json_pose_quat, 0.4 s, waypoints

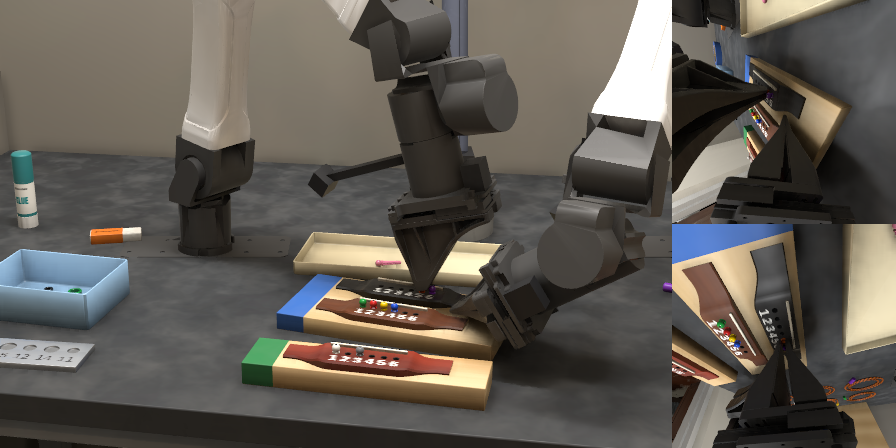R 258 -53 41, 8 25 -97, -94 34 1, 6. L 293 -15 26, -29 -78 -55, 19 52 -83, 0. Camera 1317 -111 477, -94 -2 -34, -2 100 -1
{"right": {"position": [0.258, -0.053, 0.041], "rotation": [0.106, -0.568, 0.812, 0.079], "gripper": 0.006}, "left": {"position": [0.293, -0.015, 0.026], "rotation": [0.084, -0.154, -0.867, 0.466], "gripper": 0.000}}

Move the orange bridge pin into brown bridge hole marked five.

{"right": {"position": [0.258, -0.053, 0.042], "rotation": [0.112, -0.569, 0.811, 0.080], "gripper": 0.003}, "left": {"position": [0.292, -0.015, 0.026], "rotation": [0.083, -0.156, -0.869, 0.462]}}
